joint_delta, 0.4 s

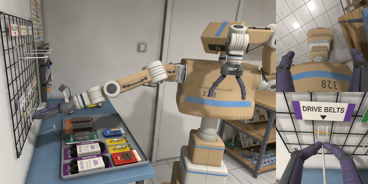R joints 103 14 119 67 -2 -9 -27, 499 -811 252, 41 -86 -30, -90 -43 0, 0, tips 0 -7 146, 0 9 147. L joints 154 -18 -107 75 -64 66 -79, 281 -42 339, 0 0 -100, 0 -100 0, 126, tips 0 75 146, 0 -74 147. Torso joints 485. Base. Camera 1131 -384 566, -96 -7 -28, -9 99 7

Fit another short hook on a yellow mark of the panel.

R497546498404539579490500t500504498i500493498 B500500500
